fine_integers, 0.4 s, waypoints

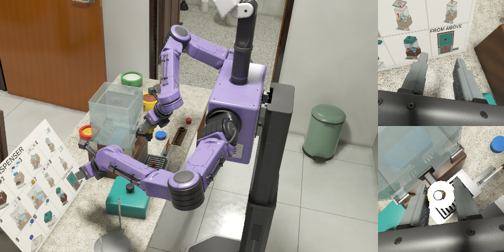R 368 66 223, 47 -27 -84, -50 -87 0, 38. L 531 315 157, 64 -30 -71, -42 -91 0, 40. Base. Camera -56 1389 1206, 16 -80 -57, -97 -23 5
36764,6632,22315,27845,-7403,8200,3791,53129,31546,15695,26897,-5938,11143,3996,0,0,0

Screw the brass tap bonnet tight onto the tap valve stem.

36692,6583,22302,22736,-15337,6677,3356,53138,31433,15749,26899,-5944,11142,3996,13,0,9
